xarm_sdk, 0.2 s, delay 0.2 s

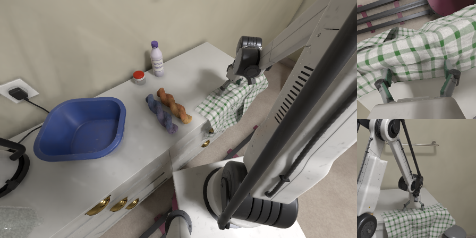R 502 -193 821, 1 0 -100, -39 92 0, 126. Camera 46 186 1386, 51 -11 -86, -21 -98 0
arm.set_servo_cartesian([502.0, -193.0, 821.0, -180.0, 0.4, -157.3])
arm.set_gripper_position(850)

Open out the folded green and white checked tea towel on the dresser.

arm.set_servo_cartesian([483.7, -199.7, 819.0, -180.2, -0.1, -157.2])
